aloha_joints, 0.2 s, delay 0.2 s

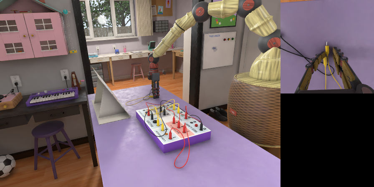R joints 35 35 46 55 0 44 -47, 587 -390 21, 0 0 -100, -21 98 0, 40. Torso joints 262. Base. Camera 799 846 490, -8 -94 -34, -99 10 -6
[0.613, 0.615, 0.796, 0.961, 0.003, 0.760, -0.829, 0.30, 0.262, 0.000, 0.000, 0.000]

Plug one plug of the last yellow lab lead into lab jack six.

[0.614, 0.618, 0.797, 0.960, 0.005, 0.758, -0.830, 0.06, 0.262, 0.000, 0.000, 0.000]
